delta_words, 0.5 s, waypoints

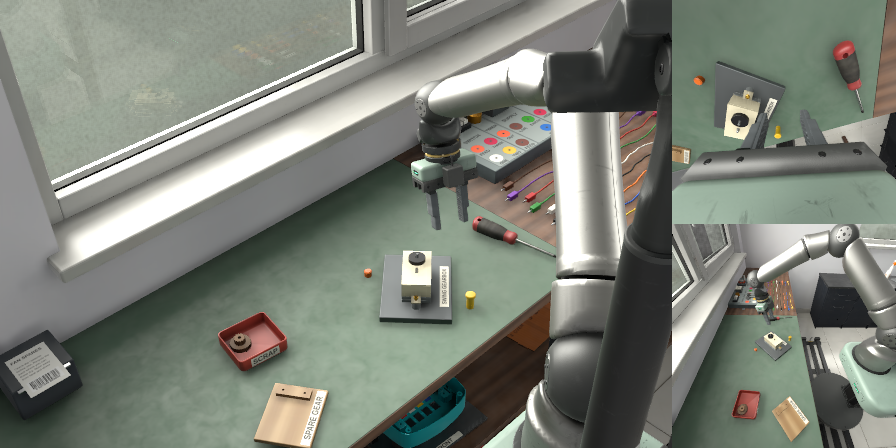R 161 923 1189, 10 96 -26, 93 0 38, 46. Base. Camera 1026, -3 61 79, 100 6 0

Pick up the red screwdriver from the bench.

R right 75 down 34 away 89 tipnear 14 ccw 30 tipright 10
